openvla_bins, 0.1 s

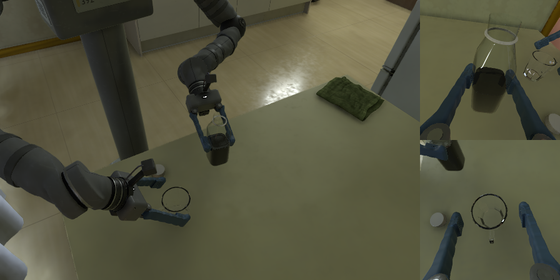R -96 147 696, 55 25 80, 54 62 -56, 108. L 25 8 813, 32 88 -34, -94 24 -25, 56. Camera 703, 2 -68 -73

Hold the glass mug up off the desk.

130 131 134 128 128 128 197 128 128 128 128 128 128 107
